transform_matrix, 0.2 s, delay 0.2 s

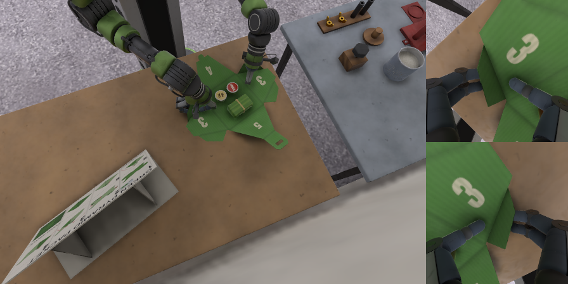R 385 -130 766, -11 -15 -98, -60 -78 18, 38, tips 0 -27 128, 12 27 131, -12 27 131. L 384 148 766, -11 15 -98, 61 -77 -18, 38, tips 0 28 128, 12 -28 131, -12 -28 131. Base. Camera 733 -329 1655, -22 19 -96, 61 79 2
right matrix: 0.791 -0.603 -0.105 0.385 -0.612 -0.777 -0.146 -0.130 0.006 0.180 -0.984 0.766; gripper: 0.038; thumb: 0.000 -0.027 0.128; index: 0.012 0.027 0.131; middle: -0.012 0.027 0.131
left matrix: 0.784 0.612 -0.108 0.384 0.621 -0.770 0.147 0.148 0.007 -0.182 -0.983 0.766; gripper: 0.038; thumb: 0.000 0.028 0.128; index: 0.012 -0.028 0.131; middle: -0.012 -0.028 0.131
base: 0.000 0.000 0.000

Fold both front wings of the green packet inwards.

right matrix: 0.874 -0.461 -0.152 0.393 -0.485 -0.826 -0.287 -0.125 0.007 0.324 -0.946 0.760; gripper: 0.030; thumb: 0.000 -0.022 0.127; index: 0.012 0.023 0.129; middle: -0.012 0.023 0.129
left matrix: 0.868 0.470 -0.159 0.393 0.496 -0.819 0.287 0.143 0.005 -0.328 -0.945 0.761; gripper: 0.031; thumb: 0.000 0.023 0.127; index: 0.012 -0.023 0.129; middle: -0.012 -0.023 0.129
